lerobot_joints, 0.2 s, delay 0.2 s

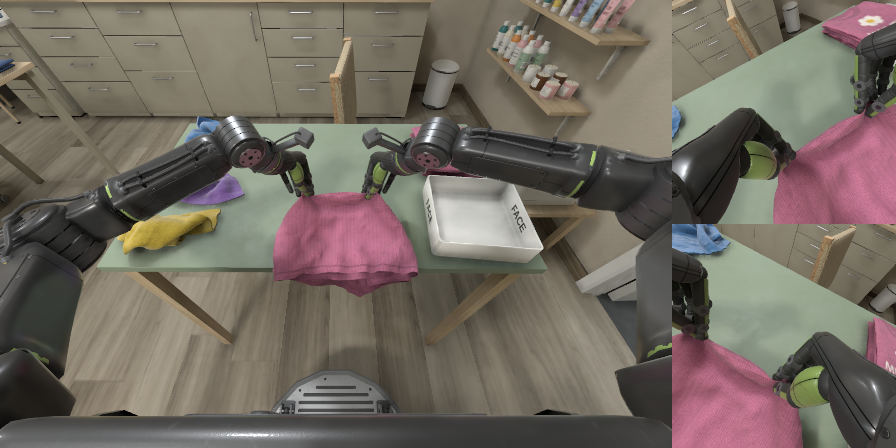R joints 87 40 -94 100 67 -53 68, 539 -77 80, -12 31 -94, 99 12 -9, 0, tips 13 38 125, 21 50 125, 3 50 126, -13 47 121, -28 49 110. L joints 68 36 -69 99 59 -67 59, 538 66 82, -13 -31 -94, -99 15 9, 0, tips 12 -47 123, 21 -47 125, 1 -52 128, -12 -47 122, -28 -49 110. Torso joints 358. Base. Head 0 52. Camera 99 0 519, 61 0 -79, 0 -100 0
{"right_j1.pos": 87.0, "right_j2.pos": 39.8, "right_j3.pos": -94.4, "right_j4.pos": 99.6, "right_j5.pos": 66.7, "right_j6.pos": -52.8, "right_j7.pos": 68.0, "right_grip.pos": 0, "right_thumb_x.pos": 13.4, "right_thumb_y.pos": 37.6, "right_thumb_z.pos": 124.8, "right_index_x.pos": 21.0, "right_index_y.pos": 49.8, "right_index_z.pos": 125.4, "right_middle_x.pos": 3.1, "right_middle_y.pos": 50.2, "right_middle_z.pos": 125.5, "right_ring_x.pos": -12.6, "right_ring_y.pos": 47.1, "right_ring_z.pos": 121.2, "right_little_x.pos": -28.0, "right_little_y.pos": 49.5, "right_little_z.pos": 109.5, "left_j1.pos": 68.4, "left_j2.pos": 36.1, "left_j3.pos": -68.7, "left_j4.pos": 99.1, "left_j5.pos": 58.9, "left_j6.pos": -67.2, "left_j7.pos": 58.7, "left_grip.pos": 0, "left_thumb_x.pos": 12.3, "left_thumb_y.pos": -46.8, "left_thumb_z.pos": 122.7, "left_index_x.pos": 21.5, "left_index_y.pos": -46.9, "left_index_z.pos": 124.6, "left_middle_x.pos": 0.8, "left_middle_y.pos": -51.8, "left_middle_z.pos": 127.7, "left_ring_x.pos": -12.1, "left_ring_y.pos": -46.7, "left_ring_z.pos": 121.7, "left_little_x.pos": -27.8, "left_little_y.pos": -49.1, "left_little_z.pos": 109.6, "t1.pos": 357.7, "forward.pos": 0.0, "left.pos": 0.0, "turn_left.pos": 0.0, "pan.pos": -0.1, "tilt.pos": 51.9}

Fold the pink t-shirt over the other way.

{"right_j1.pos": 82.8, "right_j2.pos": 35.9, "right_j3.pos": -94.8, "right_j4.pos": 89.7, "right_j5.pos": 66.7, "right_j6.pos": -47.9, "right_j7.pos": 62.8, "right_grip.pos": 0, "right_thumb_x.pos": 16.8, "right_thumb_y.pos": 57.0, "right_thumb_z.pos": 117.5, "right_index_x.pos": 19.8, "right_index_y.pos": 39.1, "right_index_z.pos": 120.8, "right_middle_x.pos": 4.0, "right_middle_y.pos": 45.1, "right_middle_z.pos": 122.8, "right_ring_x.pos": -12.6, "right_ring_y.pos": 47.7, "right_ring_z.pos": 121.2, "right_little_x.pos": -28.0, "right_little_y.pos": 49.5, "right_little_z.pos": 109.5, "left_j1.pos": 66.0, "left_j2.pos": 32.4, "left_j3.pos": -69.6, "left_j4.pos": 89.0, "left_j5.pos": 57.8, "left_j6.pos": -61.5, "left_j7.pos": 53.1, "left_grip.pos": 0, "left_thumb_x.pos": 19.1, "left_thumb_y.pos": -74.3, "left_thumb_z.pos": 107.8, "left_index_x.pos": 18.5, "left_index_y.pos": -29.9, "left_index_z.pos": 115.9, "left_middle_x.pos": 5.4, "left_middle_y.pos": -37.6, "left_middle_z.pos": 120.3, "left_ring_x.pos": -12.1, "left_ring_y.pos": -47.5, "left_ring_z.pos": 121.7, "left_little_x.pos": -27.7, "left_little_y.pos": -49.4, "left_little_z.pos": 109.5, "t1.pos": 357.7, "forward.pos": 0.1, "left.pos": 0.0, "turn_left.pos": 0.0, "pan.pos": -0.1, "tilt.pos": 51.9}
